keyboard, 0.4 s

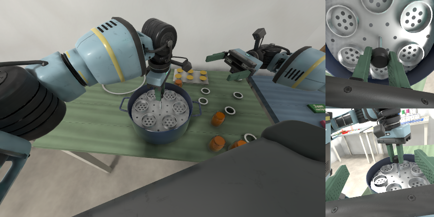R 195 225 361, -94 0 -34, -34 0 94, 110. L -10 328 331, 0 100 1, -33 1 -94, 27. Base. Camera 498, 0 78 62, 100 0 0

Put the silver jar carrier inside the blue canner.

L> f57 w1 e1 x12
